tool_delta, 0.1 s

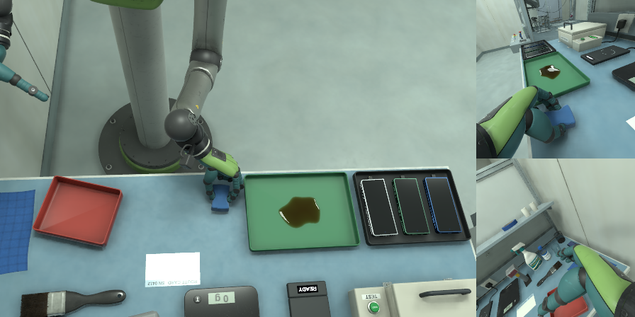R -343 715 410, 66 45 -61, -70 7 -71, 96, tips 15 -12 123, 21 106 124, 4 106 125, -13 107 122, -28 104 102. L 62 1003 372, 1 88 -47, -100 0 -1, 27, tips 15 -25 125, 24 -67 125, 7 -68 125, -9 -41 60, -21 -40 54. Camera 1878, 9 90 43, 99 -10 0

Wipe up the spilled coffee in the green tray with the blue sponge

R500500500 L500500499500500500485t500497499i500502500m500503499r499500502l500500503
